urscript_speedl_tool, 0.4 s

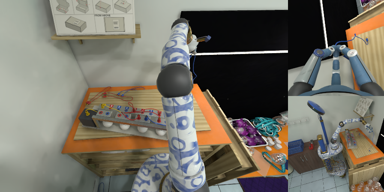R 303 311 686, 59 63 51, -49 78 -40, 0, tips 0 -5 148, 5 5 149, -6 4 149. Base. Head -3 46. Camera 1598, 0 72 70, 100 0 0

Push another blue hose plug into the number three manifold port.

speedl(in_tool([-0.007, 0.019, 0.000, -0.03, 0.02, 0.01]), a=5)
rq_move(228)
set_thumb([0.000, 0.000, 0.000])
set_index([0.000, 0.000, 0.000])
set_middle([0.000, 0.000, 0.000])
set_base([0.000, 0.000, 0.000])
set_head([0.00, 0.00])
